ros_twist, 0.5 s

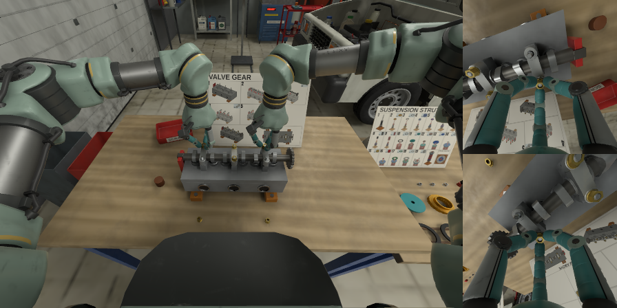R 505 -111 1017, 0 0 -100, 96 30 0, 13, tips 0 -14 147, 13 8 146, -12 7 147. L 508 89 1017, 0 0 -100, -21 98 0, 13, tips 0 14 146, 12 -7 147, -13 -7 146. Base. Head 0 48. Camera 106 0 1415, 67 0 -75, 0 -100 0

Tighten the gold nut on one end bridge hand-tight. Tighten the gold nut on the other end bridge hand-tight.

right_twist: {linear: {x: 0.001, y: -0.001, z: -0.001}, angular: {x: 0.00, y: 0.00, z: -1.61}}
right_gripper: {position: 0.000}
right_thumb: {thumb_x: 0.000, thumb_y: 0.015, thumb_z: -0.006}
right_index: {index_x: -0.016, index_y: -0.009, index_z: -0.008}
right_middle: {middle_x: 0.020, middle_y: -0.010, middle_z: -0.010}
left_twist: {linear: {x: 0.000, y: 0.000, z: 0.001}, angular: {x: 0.00, y: -0.01, z: -1.62}}
left_gripper: {position: 0.000}
left_thumb: {thumb_x: 0.000, thumb_y: -0.012, thumb_z: -0.004}
left_index: {index_x: -0.015, index_y: 0.010, index_z: -0.009}
left_middle: {middle_x: 0.014, middle_y: 0.009, middle_z: -0.008}
cmd_vel: {linear: {x: 0.000, y: 0.000}, angular: {z: 0.000}}
head: {pan: 0.00, tilt: 0.00}
